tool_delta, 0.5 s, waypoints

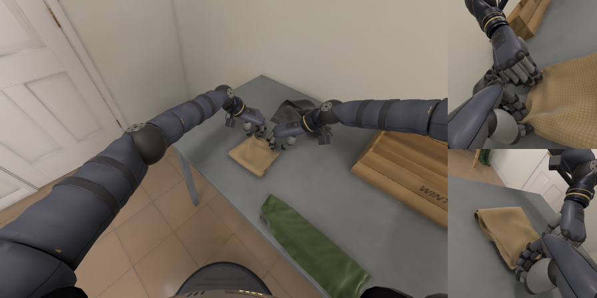R 209 520 438, -5 100 1, -96 -6 26, 1, tips 16 43 120, 21 58 124, 4 60 123, -13 60 122, -27 62 109. L 124 518 510, 11 99 7, -99 11 1, 11, tips 15 -35 125, 21 -59 126, 4 -61 126, -12 -60 122, -28 -62 109. Base. Head 0 50. Camera 535, 0 77 64, 100 0 0

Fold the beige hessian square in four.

R500506500500500500499t501505499i500496499m500497500r500497500l500497500 L499500501500500500489t501482493i500511497m500505498r500506500l500506500 B500500500
